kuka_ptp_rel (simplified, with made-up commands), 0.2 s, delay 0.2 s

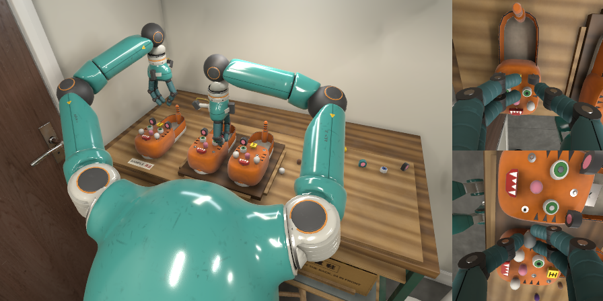R joints 129 38 -66 96 109 -101 90, 418 33 155, 0 -1 -100, 100 0 0, 7, tips 0 -12 145, 12 12 146, -12 13 146. L joints 125 70 -73 76 -76 108 -65, 566 284 187, 0 1 -100, -19 -98 -1, 16, tips 0 17 146, 12 -16 147, -12 -16 146. Torso joints 394. Base. Camera -271 -163 678, 76 20 -62, 23 -97 -3

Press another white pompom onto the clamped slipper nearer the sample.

R: PTP_REL {A1 0.08, A2 -0.22, A3 -0.02, A4 -0.12, A5 0.00, A6 0.00, A7 0.11}
R: GRIP(0.0)
L: PTP_REL {A1 -0.04, A2 0.09, A3 0.01, A4 0.02, A5 0.01, A6 -0.03, A7 -0.07}
L: GRIP(15.8)
